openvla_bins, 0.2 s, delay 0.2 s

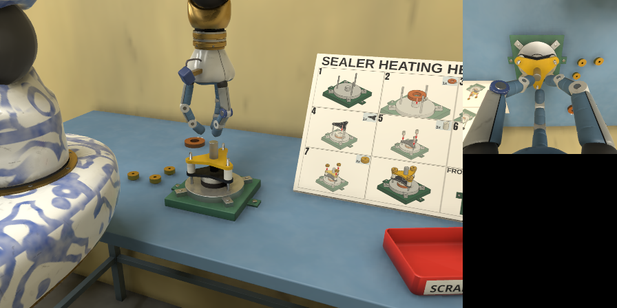R -40 -53 769, -1 92 39, -61 -32 73, 21, tips 0 -18 147, 16 9 147, -16 9 147. Base. Camera 404, 0 -92 -39

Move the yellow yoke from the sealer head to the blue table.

128 128 128 128 128 128 37 128 128 128 128 128 128 128 128 128 128 128 128
